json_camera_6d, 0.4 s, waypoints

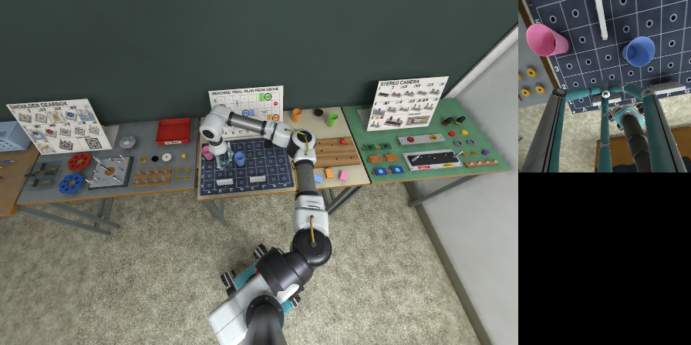R -187 -43 1038, 0 47 89, 81 52 -27, 11, tips 0 -11 199, 12 7 199, -9 6 199. Base. Head -36 62. Camera 1031, 0 -46 -89
{"arm": {"position": [-0.187, -0.043, 1.038], "rotation": [0.590, -0.715, 0.376, 0.808, 0.522, -0.274], "gripper": 0.011, "thumb": [0.000, -0.011, 0.199], "index": [0.012, 0.007, 0.199], "middle": [-0.009, 0.006, 0.199]}, "base": [0.000, 0.000, 0.000], "head": [-0.631, 1.084]}

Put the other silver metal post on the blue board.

{"arm": {"position": [-0.222, -0.028, 1.054], "rotation": [0.567, -0.727, 0.387, 0.823, 0.504, -0.261], "gripper": 0.000, "thumb": [0.000, 0.001, 0.195], "index": [-0.004, -0.003, 0.192], "middle": [0.006, -0.001, 0.193]}, "base": [0.000, 0.000, 0.000], "head": [-0.628, 1.084]}
